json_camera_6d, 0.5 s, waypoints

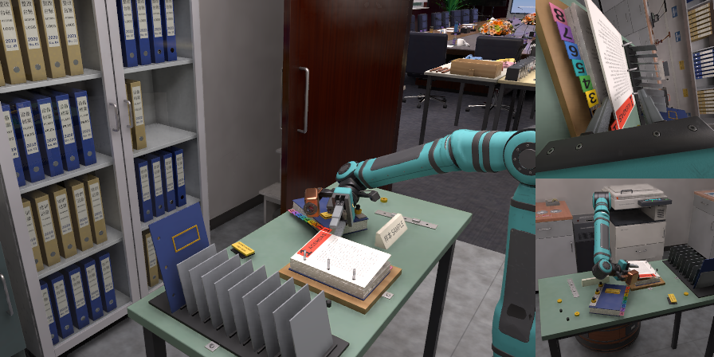R 183 143 1262, -34 64 -68, -21 -76 -61, 46. Base. Camera 695, 0 -93 -38
{"arm": {"position": [0.183, 0.143, 1.262], "rotation": [0.915, 0.068, -0.397, -0.209, -0.763, -0.612], "gripper": 0.046}, "base": [0.000, 0.000, 0.000]}

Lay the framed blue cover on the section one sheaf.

{"arm": {"position": [0.176, 0.101, 1.271], "rotation": [0.926, 0.174, -0.335, -0.107, -0.731, -0.674], "gripper": 0.046}, "base": [0.000, 0.000, 0.000]}
